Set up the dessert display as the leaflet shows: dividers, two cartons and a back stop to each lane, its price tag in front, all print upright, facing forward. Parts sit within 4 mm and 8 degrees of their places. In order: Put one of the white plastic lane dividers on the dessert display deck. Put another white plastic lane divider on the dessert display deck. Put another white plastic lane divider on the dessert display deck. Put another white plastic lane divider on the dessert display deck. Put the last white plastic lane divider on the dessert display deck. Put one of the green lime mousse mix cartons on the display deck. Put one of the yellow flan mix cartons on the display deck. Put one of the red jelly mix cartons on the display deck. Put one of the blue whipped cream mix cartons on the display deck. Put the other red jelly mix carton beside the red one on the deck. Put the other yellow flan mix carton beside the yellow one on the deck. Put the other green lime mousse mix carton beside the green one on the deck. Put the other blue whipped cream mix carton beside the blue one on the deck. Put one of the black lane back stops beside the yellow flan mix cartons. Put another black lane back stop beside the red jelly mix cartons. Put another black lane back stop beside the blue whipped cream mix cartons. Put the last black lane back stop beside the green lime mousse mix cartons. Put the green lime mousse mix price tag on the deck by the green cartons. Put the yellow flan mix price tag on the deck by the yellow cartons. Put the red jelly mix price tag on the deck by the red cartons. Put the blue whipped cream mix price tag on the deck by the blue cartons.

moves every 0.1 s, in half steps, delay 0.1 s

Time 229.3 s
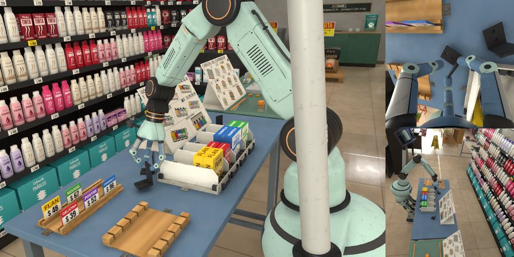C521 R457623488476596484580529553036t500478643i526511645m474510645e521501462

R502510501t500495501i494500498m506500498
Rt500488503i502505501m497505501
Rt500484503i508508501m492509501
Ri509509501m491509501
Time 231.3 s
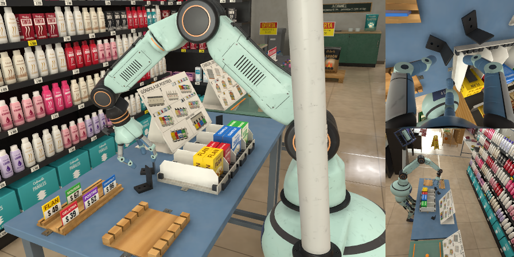C521 R455616487539589526574454549060t500462647i533519647m467519647e500515451

R499518497511500483500
hold
hold
hold
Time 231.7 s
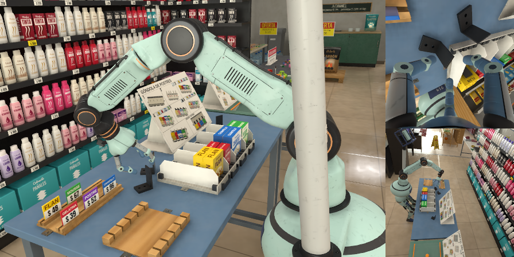C521 R455618487548582531568443545060t500462647i533519647m467519647e496520450

R501518498
R501532498500498500500
R501538498
R501536498t500506500i494497500m506497500
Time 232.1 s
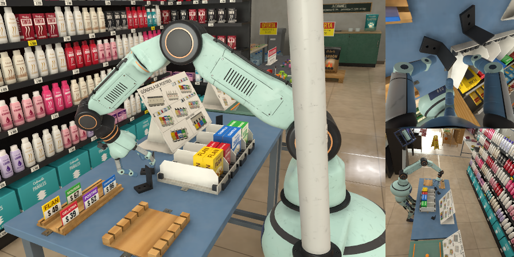C521 R455623487548582532568442546060t500462647i533519647m467519647e494522450

R500526500t500512500i489494500m511494500
R500512500t500512500i489494500m511494500
R500506500t500503500i496498499m504498499
Rt500502498i493496497m507496497
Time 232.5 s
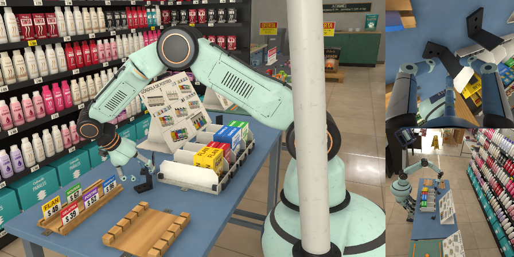C521 R455627487548582532568442546043t500472647i526515647m474515648e493524451

R500504500t500505497i488494495m512494495
R502502501t500507497i487493495m513493495
R503502503
Rt500502499
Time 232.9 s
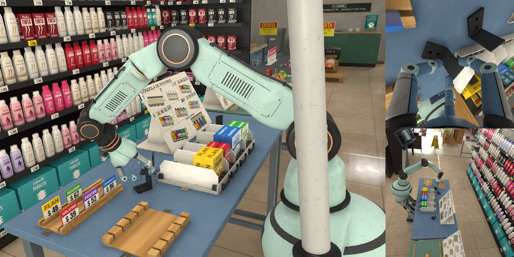C521 R456627487548582532568442546037t500478644i526512646m475512646e493524451

R501502503
R504498501m512497496
R504478501
R501450503i488497496
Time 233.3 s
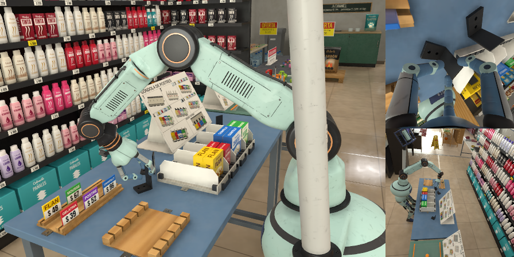C521 R456627487548582532568442546035t500479643i526511646m475511646e493524451

R504414506499504502500
R515394512499510502500
R543398532498526506500
R571420554496544509500
